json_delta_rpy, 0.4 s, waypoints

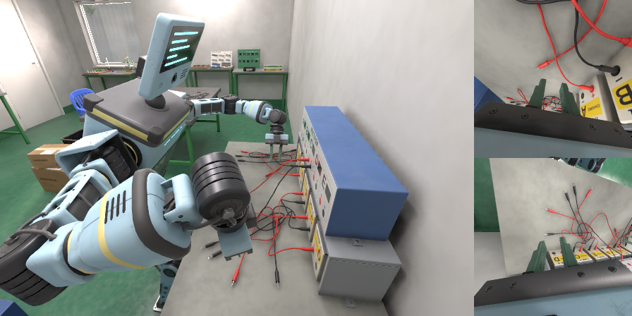R 475 -429 1066, 3 34 -94, -38 88 30, 28. L 574 222 885, -1 -53 -85, 100 -3 0, 28. Base. Camera 529 -728 1444, -13 85 -51, 99 14 -3

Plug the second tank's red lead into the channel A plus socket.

{"right": {"position": {"x": 0.1, "y": 0.1, "z": 0.1}}, "left": {"position": {"x": -23.9, "y": -22.7, "z": -11.9}, "rotation": {"roll": 0.3, "pitch": -0.4, "yaw": -30.0}}, "base": {"forward": 0.1, "left": -0.1, "turn_left": 0.0}}
